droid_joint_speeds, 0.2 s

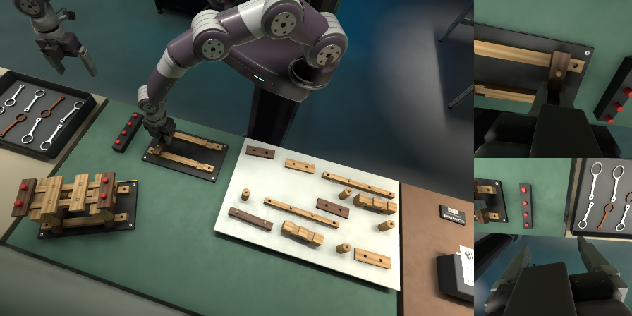R joints 25 52 -7 85 0 50 -64, 511 -397 224, 0 0 -100, 64 -77 0, 94. L joints -39 58 40 45 0 37 64, 433 -118 21, 0 -1 -100, 42 -91 0, 23. Torso joints 878. Base. Camera 650 388 819, -38 -28 -88, -67 74 5

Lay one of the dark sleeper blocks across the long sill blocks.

[0.00, 0.00, 0.00, 0.00, 0.00, 0.00, 0.00, 0.00, 0.02, 0.18, -0.10, -0.12, 0.04, 0.08, 0.00, 0.85, 0.000, 0.000, 0.000, 0.00]
